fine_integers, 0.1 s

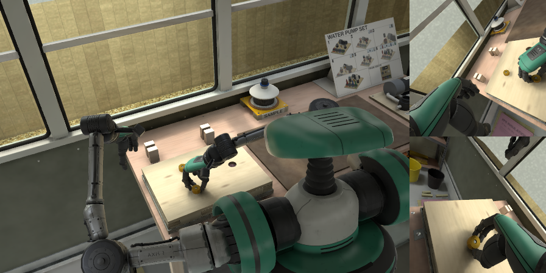R 423 201 68, 0 0 -100, 73 68 0, 17, tips 9 30 123, 24 65 125, 5 59 123, -10 43 56, -22 42 51. L 470 390 229, 0 0 -100, -87 49 0, 70, tips 15 -4 124, 21 -89 126, 4 -90 125, -13 -90 122, -28 -92 108. Base. Camera -435 434 950, 76 -24 -60, -34 -94 -6
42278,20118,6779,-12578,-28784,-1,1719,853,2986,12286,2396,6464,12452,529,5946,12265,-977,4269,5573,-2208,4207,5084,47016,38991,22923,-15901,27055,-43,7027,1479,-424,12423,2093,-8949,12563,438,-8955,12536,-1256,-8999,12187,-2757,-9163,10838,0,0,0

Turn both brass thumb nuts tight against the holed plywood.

42206,20398,6663,-12653,-28732,26,1834,853,2886,12286,2496,6563,12452,529,6146,12265,-993,4251,5549,-2168,4186,5132,47051,39088,22863,-15905,27062,-54,7051,1499,-364,12422,2097,-8930,12565,398,-8972,12564,-1262,-9043,12191,-2765,-9158,10846,-2,15,2
